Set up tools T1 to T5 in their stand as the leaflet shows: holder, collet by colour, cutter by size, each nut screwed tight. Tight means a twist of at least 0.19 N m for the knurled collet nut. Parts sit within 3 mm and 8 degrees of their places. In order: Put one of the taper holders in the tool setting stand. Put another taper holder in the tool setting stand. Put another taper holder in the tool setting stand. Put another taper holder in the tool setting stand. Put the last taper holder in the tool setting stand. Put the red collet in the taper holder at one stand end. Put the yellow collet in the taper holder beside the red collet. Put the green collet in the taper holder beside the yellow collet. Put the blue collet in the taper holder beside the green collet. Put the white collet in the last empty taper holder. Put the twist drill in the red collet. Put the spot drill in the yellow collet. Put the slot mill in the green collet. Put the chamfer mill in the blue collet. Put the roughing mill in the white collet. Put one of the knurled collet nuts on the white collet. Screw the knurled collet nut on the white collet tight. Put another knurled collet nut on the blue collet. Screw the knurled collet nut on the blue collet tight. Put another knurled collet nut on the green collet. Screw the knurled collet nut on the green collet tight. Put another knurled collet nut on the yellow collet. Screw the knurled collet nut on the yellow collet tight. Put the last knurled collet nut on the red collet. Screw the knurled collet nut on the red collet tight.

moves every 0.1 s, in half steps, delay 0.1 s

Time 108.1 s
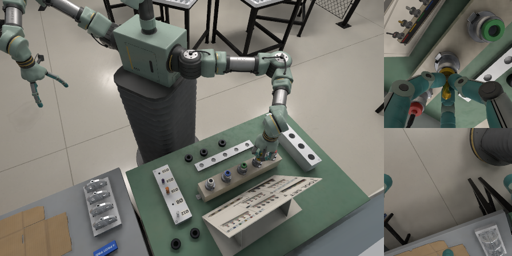C553 R336681437500600500587500451142t500418647i571541647m429541647e333594502 L579723378500600500401500489005t500509647i511494646m490494647e591650446

hold
hold
Lt500496498i497502499m504503498
L500492503500498500500t500499499i499501499m502501499
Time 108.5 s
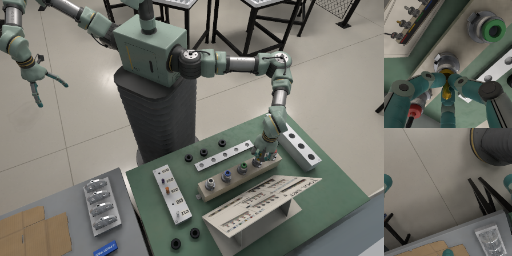C553 R336681437500600500587500451142t500418647i571541647m429541647e333594502 L579723378500600500401500489005t500509647i511494646m490494647e591650446

L500466503t500501500i501500500m499500500
L499432501500500500500t500502500i502499500m498499500
L492402497500504500500t500503500i503498500m497499500e499464501
L478394488500506500500t500504500i504498500m496498500e497464486
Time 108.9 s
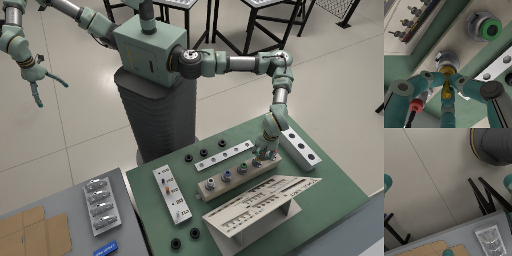C553 R336681437500600500587500451142t500418647i571541647m429541647e333594502 L579716378500600500401500488009t500511647i512493647m489493647e591646446

L447430471500512500500t500513500i510494500m491495500e496480456
L417474449500518500500t500515499i511493500m489494499e495500426
L396514436501522501500t500511499i507495500m492495499
L391526431500522500500i503498500
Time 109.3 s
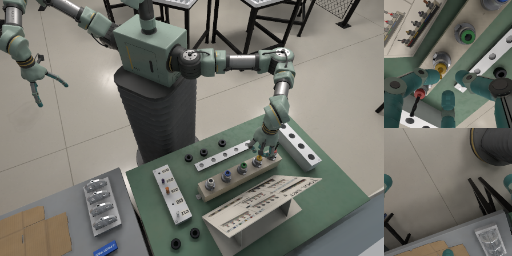C553 R336681438500600500587500451142t500418647i571541647m429541647e333595502 L569706372501600500400501496032t500524647i522488647m480489647e590644436

L389530432500522500500
L389528435499522501500
L389528435499522501500
L389528435499524501500
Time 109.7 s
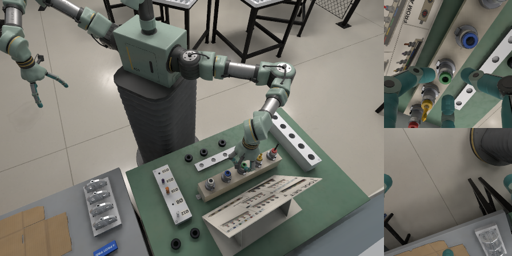C553 R336681437500600500587500451142t500418647i571541647m429541647e333594502 L549711359500600500400500510037t500527646i523487647m477487646e586647416

L389528432500524500500
L391528433500524500500
L391528433500522500500
L391528433499522501500
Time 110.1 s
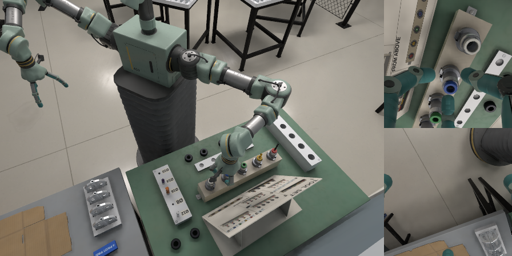C553 R336681437500600500587500451142t500418647i571541647m429541647e333594502 L530717347500600501403500524037t500527646i523487647m477487646e576652396

L389528435499522501500e418524398
L389528435497524500500e414518405
L389526432497524500500
L391528433497524500500
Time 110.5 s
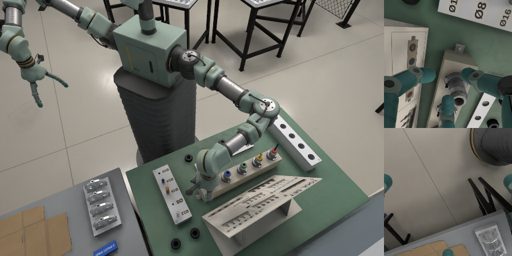C553 R336681437500600500587500451142t500418647i571541647m429541647e333594502 L511722335500600500407500537037t500527646i523487647m477487646e561656380

L391528433500522500500
L395530438500522500500
L417540449499520501500
L445548467497518500500
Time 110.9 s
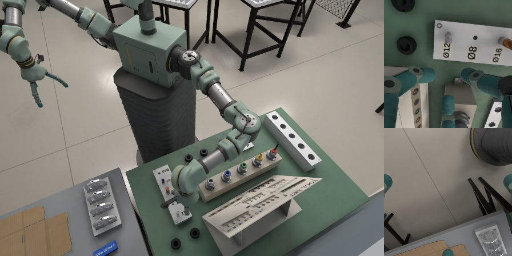C553 R336681437500600500587500451142t500418647i571541647m429541647e333594503 L492728323500600501413500550037t500527646i523487647m477487646e543660367

L475538486497512500500
hold
L499502501
hold
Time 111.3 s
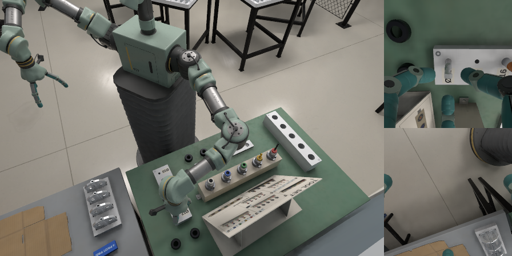C553 R336681437500600500587500451142t500418647i571541647m429541647e333594503 L486734320500600500417500555037t500527646i523487647m477487646e539662366

hold
L500512503t500496500i496502500m503502500
L500530503t500495500m504502500
L501544501t500495500i496502500m504502500
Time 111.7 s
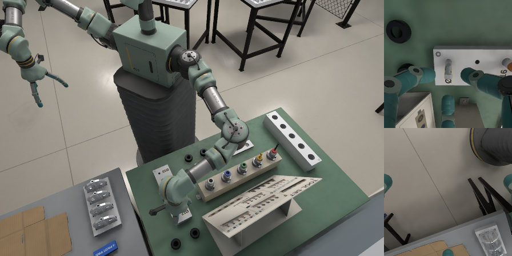C553 R336681437500600500587500451142t500418647i571541647m429541647e333594503 L486735320500600500417500555034t500525646i522488647m478487646e539663366

L501546501t500495500i496503500m504502500
L501546501t500495500i496503500m504502500
L500540503t500495500i496503500m504502500
L500528503t500495500i495502500m504503500
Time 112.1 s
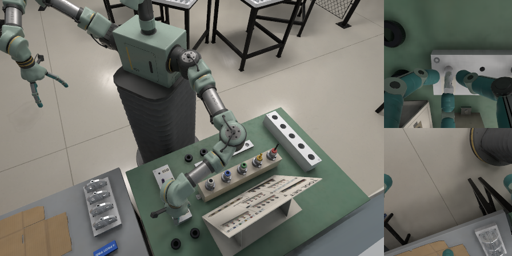C553 R336681437500600500587500451142t500418647i571541647m429541647e333594503 L487744320500600500417500555022t500518646i517491647m483490646e537667366

Lt500495500i495502500m504503500
Lt500495500i495502500m504503500
Lt500495500i495503500m504502500
Lt500495500i495503500m504502500
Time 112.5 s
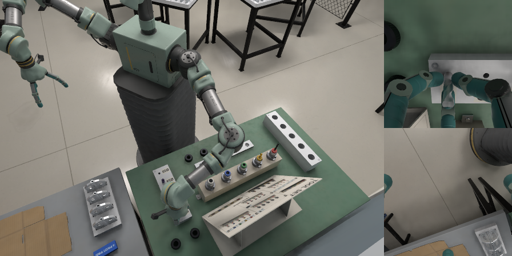C553 R336681437500600500587500451142t500418647i571541647m429541647e333594503 L486747320500600500417500555011t500512647i512493647m487493647e537668366

Lt500499499i498501499m501501499
Lt500497498i495503497m505503497
Lt500495497i493505495m508504496
Lm507504496
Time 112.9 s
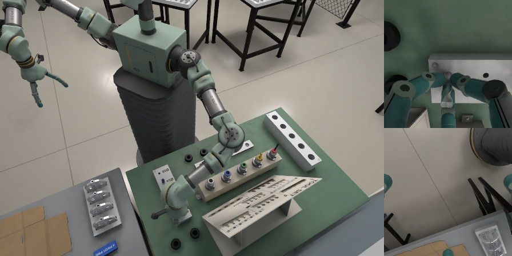C553 R336681437500600500587500451142t500418647i571541647m429541647e333594503 L486747320500600500417500555008t500511647i510494647m488494647e537668366

Li493504496
hold
L500492503i493503496m506503497
L501468501
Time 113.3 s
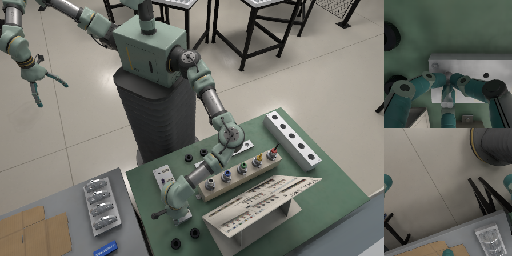C553 R336681437500600500587500451142t500418647i571541647m429541647e333594503 L486747320500600500417500555008t500511646i510494647m489494646e537668366

L506438503
L525412512500498500500
L551404523500494500500
L582418535500490500500
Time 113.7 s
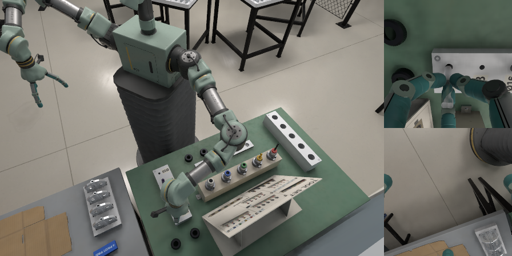C553 R336681437500600500587500451142t500418647i571541647m429541647e333594503 L489736321500600500416501555008t500511646i510494646m489494646e542662368

L603440542501488501500
L615458547501486501500
L620464548500486500500
L620466548501486499500
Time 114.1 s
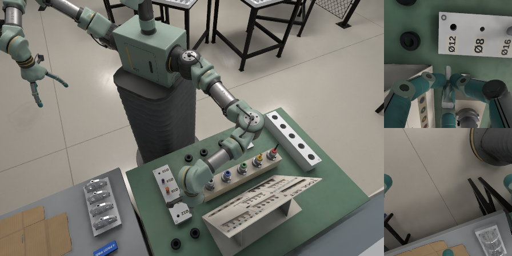C553 R336681437500600500587500451142t500418647i571541647m429541647e333594503 L506726327500600499413500549008t500511646i510494646m489494646e559656378

L618466550501486499500
L615464552501486499500
L614464557500486500500
L609464564500486500500
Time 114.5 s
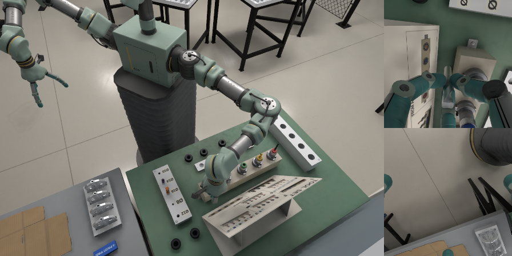C553 R336681437500600500587500451142t500418647i571541647m429541647e333594503 L527721336500600500409500541008t500511646i510494646m489494646e573653393

L605464574500486500500
L595464583500486500500
L588464593500486500500
L578466600501486499500
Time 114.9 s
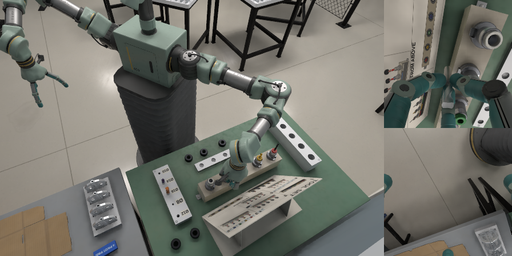C553 R336681437500600500587500451142t500418647i571541647m429541647e333595502 L545715348500600499406500533008t500511646i510494646m489494646e584649411

L572468603501486499500e537484609
L560478590501488499500
L546490570501490501500
L525502543
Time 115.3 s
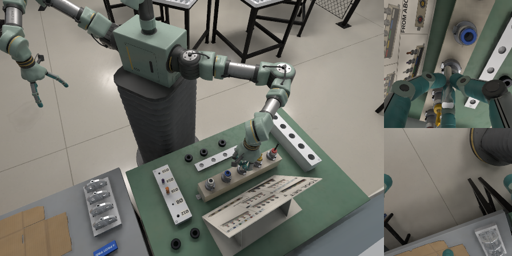C553 R336681437500600500587500451142t500418647i571541647m429541647e333594502 L558710365500600499403500525008t500511646i510494646m489494646e589646429

L511506520
hold
L500502503
hold
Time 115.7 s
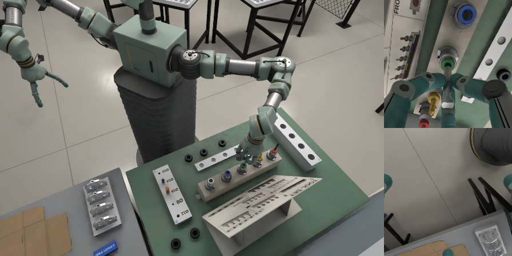C553 R336681437500600500587500451142t500418647i571541647m429541647e333594502 L560712368500600500403500524008t500511646i510494646m489494646e590646432

Lt500494497i494503497
L500496503
hold
L499502501
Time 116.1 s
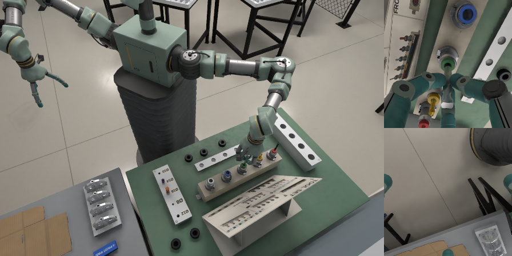C553 R336681437500600500587500451142t500418647i571541647m429541647e333594502 L560712368500600500403500524007t500511646i510494646m489494646e590646432

L499508501
L499512501
L499516501
L500524503
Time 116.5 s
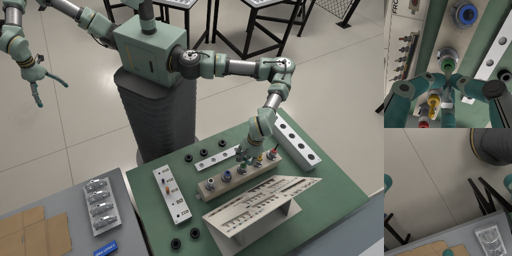C553 R336681437500600500587500451142t500418647i571541647m429541647e333594502 L560714368500600500403500524007t500511646i510494646m489494646e590646431

L499532504
L499536504
L499538504e500512494
L500526503e499510493
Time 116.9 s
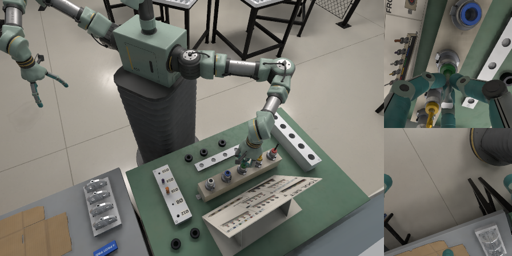C553 R336681437500600500587500451142t500418647i571541647m429541647e333594502 L560720368500600500403500524007t500511646i510494646m489494646e590647431

Le500510497
hold
hold
hold
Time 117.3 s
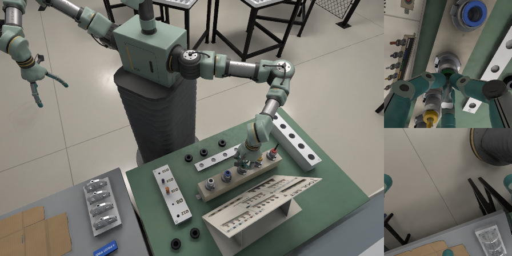C553 R336681437500600500587500451142t500418647i571541647m429541647e333594502 L560723368500600500403500524007t500511646i510494646m489494646e590649430

L500496503499498499500t500496498i495503498m504503498
L499492501t500499499i498501499m502501499
L499466501t500501500i501500500m499500500
L497436503500502500500t500502500i502499500m498499500
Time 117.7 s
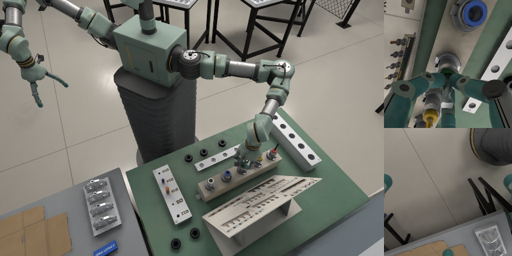C553 R336681437500600500587500451142t500418647i571541647m429541647e333594502 L560722368500600500403500523009t500512646i510494647m488493646e590648431

L493406504t500503500i503498500m497498500
L480396503500504500500t500504500i504498500m496498500e497478494
L446430496500506500500t500512500i510494500m490494500e495492472
L411480492500510500500t500513500i511494500m491494500e488508442
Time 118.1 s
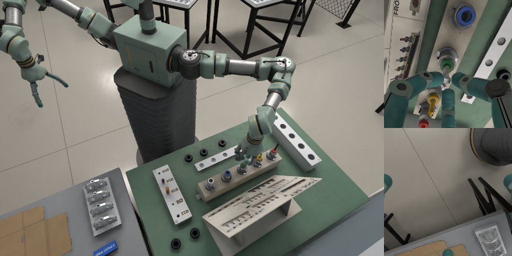C553 R336681437500600500587500451142t500418647i571541647m429541647e333595502 L558707368500600499403500524017t500516646i514492647m484492646e590645431

L387520487500512500500e480522416
L380536486500512500500m496498500
L379538487500512500500
L380540488500514500500t500501500
